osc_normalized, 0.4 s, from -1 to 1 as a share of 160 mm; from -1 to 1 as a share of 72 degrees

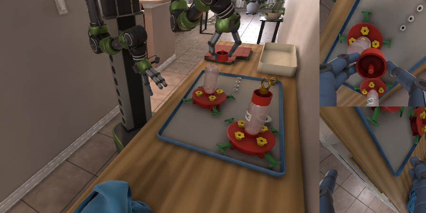R 492 -150 88, 64 11 -76, 77 -4 64, 126, tips 0 -75 146, 12 74 147, -12 74 147. L 634 89 228, 1 -3 -100, 48 88 -2, 43, tips 0 29 144, 12 -30 146, -12 -31 146. Base. Camera 1126 -529 510, -70 43 -57, 55 83 -5

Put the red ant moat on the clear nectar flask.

[-0.001, -0.002, 0.000, 0.000, 0.000, 0.000, -1.00, 0.000, 0.000, 0.000, 0.000, 0.000, 0.000, 0.000, 0.000, 0.000, -0.044, -0.113, -0.046, 0.011, 0.034, 0.016, 0.55, 0.000, 0.000, 0.000, 0.000, 0.000, 0.000, 0.000, 0.000, 0.000, 0.000, 0.000, 0.000]
